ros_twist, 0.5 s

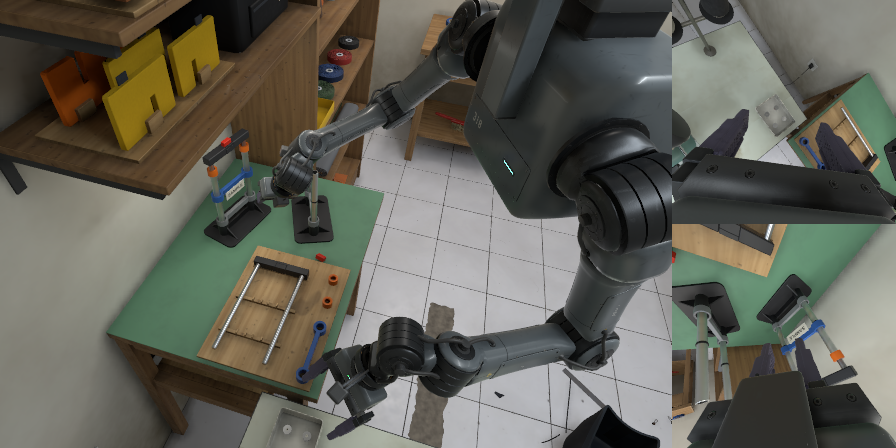R 482 -321 262, 32 -53 -79, 95 22 24, 32. L 410 270 313, 54 1 -84, 31 -93 19, 94. Base. Camera 473 563 1088, -14 -67 -73, -99 15 5

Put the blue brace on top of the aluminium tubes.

right_twist: {linear: {x: 0.033, y: 0.219, z: -0.104}, angular: {x: 0.54, y: 0.05, z: -0.23}}
right_gripper: {position: 0.032}
left_twist: {linear: {x: 0.000, y: 0.000, z: 0.000}, angular: {x: 0.00, y: 0.00, z: 0.00}}
left_gripper: {position: 0.094}
cmd_vel: {linear: {x: 0.000, y: 0.000}, angular: {z: 0.000}}
